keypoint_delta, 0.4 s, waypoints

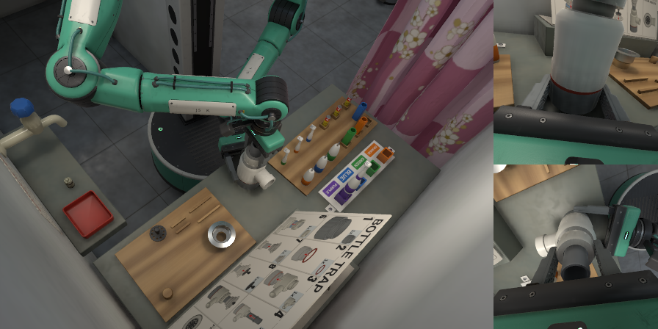R 110 757 471, -1 100 -1, -54 0 84, 53. L 107 875 474, 31 9 -95, -95 -1 -31, 71. Base. Camera 1696, 10 86 50, 99 -11 0

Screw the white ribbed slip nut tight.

R500501500516500492486500509 L500500500505501502494500499 B500500500
